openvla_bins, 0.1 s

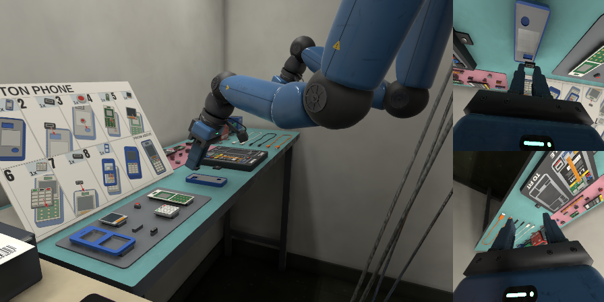R 162 -129 991, -31 80 51, -89 -4 -46, 58. L -89 32 785, -41 83 38, -39 22 -90, 19. Base. Camera 284, 1 -97 -25

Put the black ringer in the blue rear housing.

128 128 128 128 128 128 156 128 128 128 128 128 128 46 128 128 128
